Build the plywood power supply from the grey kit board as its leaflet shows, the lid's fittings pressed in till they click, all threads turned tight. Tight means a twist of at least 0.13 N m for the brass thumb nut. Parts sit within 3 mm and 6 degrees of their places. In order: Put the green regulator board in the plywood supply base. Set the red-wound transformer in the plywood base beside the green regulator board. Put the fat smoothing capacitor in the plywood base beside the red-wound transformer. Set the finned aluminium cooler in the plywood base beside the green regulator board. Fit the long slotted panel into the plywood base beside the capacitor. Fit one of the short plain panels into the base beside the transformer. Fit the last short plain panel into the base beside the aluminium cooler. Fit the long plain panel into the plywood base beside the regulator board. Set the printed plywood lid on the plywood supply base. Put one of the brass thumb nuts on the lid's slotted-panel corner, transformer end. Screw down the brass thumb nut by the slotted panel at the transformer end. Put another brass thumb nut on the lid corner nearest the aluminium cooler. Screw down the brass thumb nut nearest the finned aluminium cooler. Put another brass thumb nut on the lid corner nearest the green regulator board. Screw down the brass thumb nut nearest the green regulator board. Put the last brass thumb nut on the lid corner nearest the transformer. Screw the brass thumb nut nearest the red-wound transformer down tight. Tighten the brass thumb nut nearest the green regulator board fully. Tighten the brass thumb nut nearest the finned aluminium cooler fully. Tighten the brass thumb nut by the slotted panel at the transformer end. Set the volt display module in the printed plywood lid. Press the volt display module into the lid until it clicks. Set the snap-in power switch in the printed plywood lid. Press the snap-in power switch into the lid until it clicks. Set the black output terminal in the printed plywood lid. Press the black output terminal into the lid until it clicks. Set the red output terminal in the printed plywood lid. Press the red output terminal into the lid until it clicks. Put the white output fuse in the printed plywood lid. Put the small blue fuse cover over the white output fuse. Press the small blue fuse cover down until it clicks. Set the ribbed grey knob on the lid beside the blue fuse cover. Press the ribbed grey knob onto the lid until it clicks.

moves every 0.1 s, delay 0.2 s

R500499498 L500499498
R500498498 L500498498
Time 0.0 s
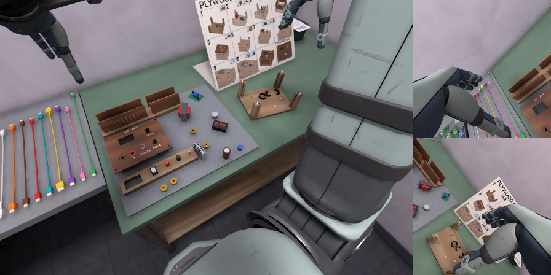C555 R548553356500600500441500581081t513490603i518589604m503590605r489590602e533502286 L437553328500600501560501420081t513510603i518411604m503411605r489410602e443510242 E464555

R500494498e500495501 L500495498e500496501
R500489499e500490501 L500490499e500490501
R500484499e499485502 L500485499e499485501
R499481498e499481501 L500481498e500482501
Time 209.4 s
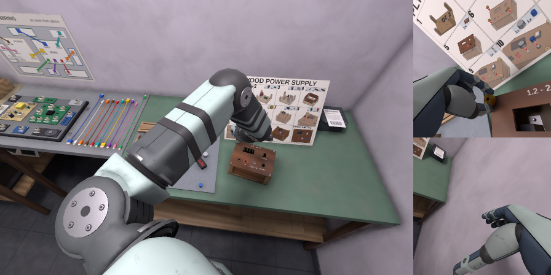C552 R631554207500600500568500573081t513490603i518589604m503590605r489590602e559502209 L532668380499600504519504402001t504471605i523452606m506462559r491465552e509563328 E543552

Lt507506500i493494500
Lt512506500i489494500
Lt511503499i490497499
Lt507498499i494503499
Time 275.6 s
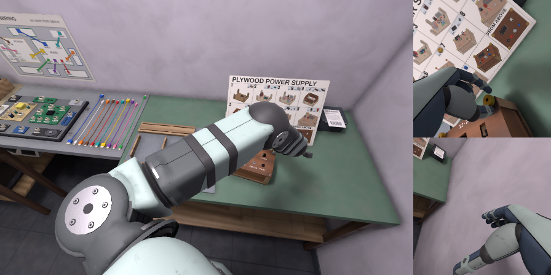C552 R630554207500600500568500573081t513490603i518589604m503590605r489590602e559502209 L570667367500600501484501401009t508476605i519446606m505462559r491465551e525570312 E543552

Lt502488498i501513498
Lt501486497i502514497
Lt498489497i502513496
Li502512496
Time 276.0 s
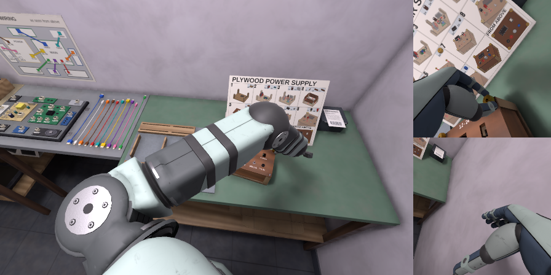C552 R630554207500600500568500573081t513490603i518589604m503590605r489590602e559502209 L570667367500600501484501401005t514473604i513449606m505462559r491465551e525570311 E543552

Lt497489497i503512496
Lt497488497i503512496
Lt498487497i503513496
Lt498487497
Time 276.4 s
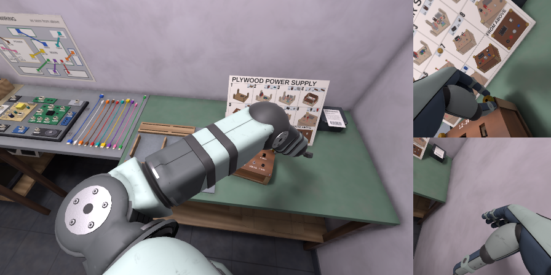C552 R630554207500600500568500573081t513490603i518589604m503590605r489590602e559502209 L570667367500600501484501401004t512473604i515450606m505462559r491465551e525570312 E543552

Lt499486497i501513496
Li500513496
hold
Lt495499500i504499500
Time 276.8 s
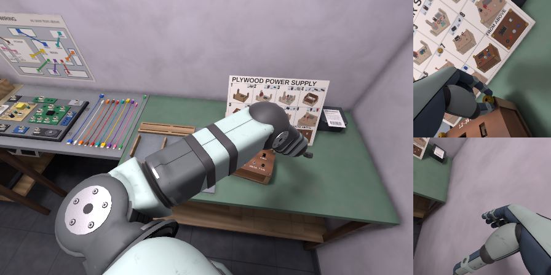C552 R630554207500600500568500573081t513490603i518589604m503590605r489590602e559502209 L570667367500600501484501401002t508471605i520452606m505462559r491465551e525570312 E543552

Lt494501500i505496500
Lt495502500i504495500
Lt501504499i499494500
Lt508506500i493493500
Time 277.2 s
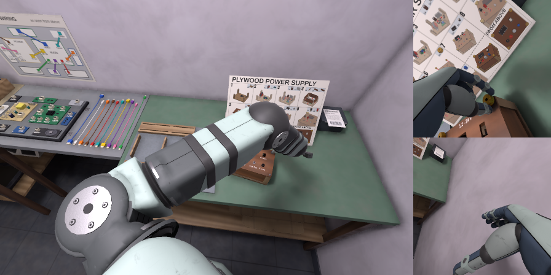C552 R630554207500600500568500573081t513490603i518589604m503590605r489590602e559502209 L570667367500600501484501401002t502472605i524452605m505462559r491465551e525570312 E543552

Lt512506500i489494500
Lt511503500i490498500
Lt506497499i494504499
Lt503490498i499511498
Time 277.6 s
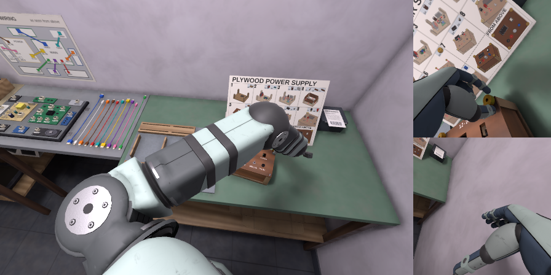C552 R630554207500600500568500573081t513490603i518589604m503590605r489590602e559502209 L570667367500600501484501401011t510477605i517445606m505462559r491465551e525570312 E543552

Lt501486497i501514497
Lt498488497i502513497
Li502512496
Li503512496
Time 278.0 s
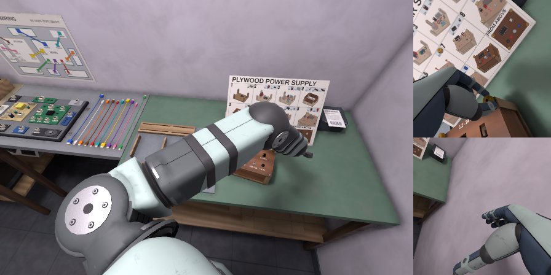C552 R630554207500600500568500573081t513490603i518589604m503590605r489590602e559502209 L570667367500600501484501401005t514473604i513449606m505462559r491465551e525570311 E543552

Lt498488497
Li503513496
Lt498487497i503513496
Lt498486497
